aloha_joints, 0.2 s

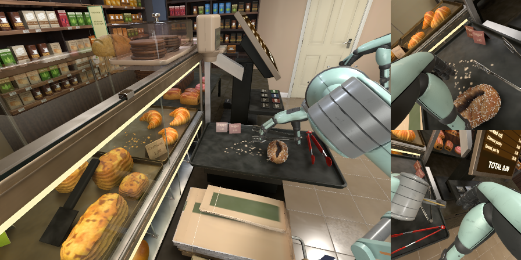R joints 140 8 -78 90 -77 103 -96, 378 67 1263, 0 0 -100, 100 0 0, 96, tips 15 -12 123, 21 106 124, 4 106 125, -13 107 122. L joints -35 140 56 122 88 -87 109, 485 221 1060, 4 3 -100, -78 -62 -5, 96, tips 15 12 123, 21 -106 124, 4 -106 125, -13 -107 122. Torso joints 303. Camera 122 749 1444, 76 -41 -50, -49 -87 -4
[-0.612, 2.441, 0.972, 2.128, 1.539, -1.526, 1.898, 1.00, 0.015, 0.012, 0.123, 0.021, -0.106, 0.124, 0.004, -0.106, 0.125, -0.013, -0.107, 0.122, 2.449, 0.143, -1.364, 1.568, -1.348, 1.806, -1.669, 1.00, 0.015, -0.012, 0.123, 0.021, 0.106, 0.124, 0.004, 0.106, 0.125, -0.013, 0.107, 0.122, 0.303]

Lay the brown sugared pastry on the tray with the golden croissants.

[-0.614, 2.440, 0.970, 2.132, 1.536, -1.525, 1.902, 1.00, 0.015, 0.010, 0.124, 0.021, -0.104, 0.125, 0.004, -0.104, 0.125, -0.013, -0.105, 0.122, 2.449, 0.143, -1.364, 1.568, -1.348, 1.806, -1.669, 1.00, 0.015, -0.012, 0.123, 0.021, 0.106, 0.124, 0.004, 0.106, 0.125, -0.013, 0.107, 0.122, 0.303]
